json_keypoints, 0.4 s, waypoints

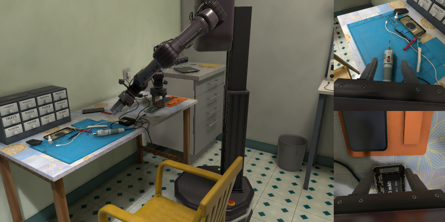R 355 -305 21, 0 0 -100, -86 51 0, 72. L 579 155 136, 70 30 -65, 38 -92 -1, 52. Base. Camera 273 1504 603, 1 -94 -33, -100 -1 -2
{"right": {"points": [354.9, -305.4, 141.0, 395.1, -328.6, 21.1, 315.8, -281.3, 20.9]}, "left": {"points": [494.5, 119.5, 213.3, 592.7, 122.2, 135.5, 564.9, 188.8, 136.3]}, "base": [0.0, 0.0, 0.000]}

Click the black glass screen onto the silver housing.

{"right": {"points": [355.2, -305.4, 145.1, 397.9, -330.0, 25.1, 313.4, -279.8, 25.0]}, "left": {"points": [494.8, 119.5, 213.2, 593.0, 122.2, 135.4, 565.2, 188.8, 136.2]}}
